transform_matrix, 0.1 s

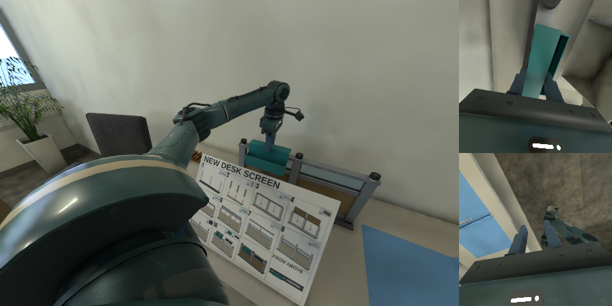R 276 -371 290, 0 0 -100, -96 -28 0, 34. L 534 442 244, 1 -1 -100, -90 -43 0, 36. Base. Head 55 33. Camera 81 73 582, 48 68 -55, 82 -57 0
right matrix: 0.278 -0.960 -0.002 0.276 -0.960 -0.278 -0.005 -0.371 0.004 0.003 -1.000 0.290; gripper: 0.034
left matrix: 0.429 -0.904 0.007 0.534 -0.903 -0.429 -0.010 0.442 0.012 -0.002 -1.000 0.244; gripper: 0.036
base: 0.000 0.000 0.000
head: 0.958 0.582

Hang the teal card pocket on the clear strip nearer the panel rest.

right matrix: 0.278 -0.961 -0.002 0.276 -0.961 -0.278 -0.004 -0.371 0.004 0.003 -1.000 0.290
left matrix: 0.428 -0.904 0.008 0.533 -0.904 -0.428 -0.010 0.442 0.012 -0.003 -1.000 0.243; gripper: 0.029
head: 0.960 0.582
